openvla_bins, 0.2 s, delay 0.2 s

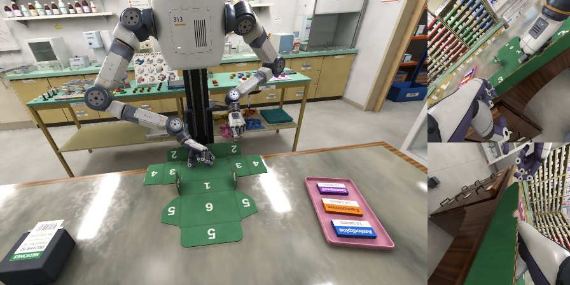R -56 116 887, 9 100 0, 100 -9 -4, 30, tips 11 16 106, 16 78 107, 7 44 74, -10 40 66, -21 39 59. L 104 -13 988, 7 93 37, -9 -37 93, 31, tips 16 -15 107, 16 -79 108, 6 -43 74, -9 -41 66, -21 -39 60. Base. Camera 569, -5 -84 -53

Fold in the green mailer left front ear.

128 128 128 128 128 128 84 130 128 128 128 128 128 128 128 128 128 128 128 128 128 128 121 135 105 114 129 127 82 128 128 128 128 128 128 128 128 128 128 128 128 128 128 128 128 128 128
